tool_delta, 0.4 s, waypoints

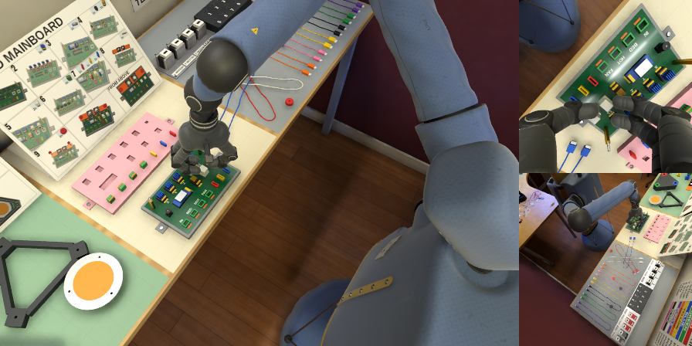R -116 829 520, -9 100 -2, -98 -9 -15, 18, tips 0 -21 158, 15 19 160, -15 20 160. Base. Camera 1618, 2 85 52, 100 -3 0

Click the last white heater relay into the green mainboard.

R501505499503500486501t500500500i500501500m500500500 B500500500
